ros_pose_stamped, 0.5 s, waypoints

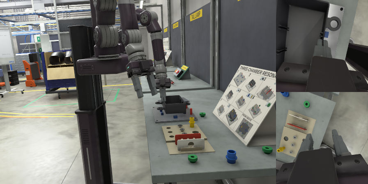R 293 -453 230, 27 -31 -91, -74 -67 1, 50. L 303 -10 88, 10 -44 -89, -98 -22 0, 2. Base. Camera 443 -1249 410, -22 95 -21, 98 21 -7
right_pose: {position: {x: 0.2934, y: -0.4531, z: 0.2301}, orientation: {x: 0.893, y: -0.398, z: 0.192, w: 0.088}}
right_gripper: {position: 0.0501}
left_pose: {position: {x: 0.3027, y: -0.0103, z: 0.0877}, orientation: {x: 0.759, y: -0.609, z: 0.182, w: 0.146}}
left_gripper: {position: 0.0024}
base: {forward: 0.0000, left: 0.0000, turn_left: 0.000}

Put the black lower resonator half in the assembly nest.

right_pose: {position: {x: 0.2935, y: -0.4531, z: 0.2301}, orientation: {x: 0.893, y: -0.398, z: 0.192, w: 0.088}}
left_pose: {position: {x: 0.2983, y: -0.0124, z: 0.0736}, orientation: {x: 0.758, y: -0.609, z: 0.183, w: 0.146}}
left_gripper: {position: 0.0000}
base: {forward: 0.0002, left: 0.0000, turn_left: 0.000}
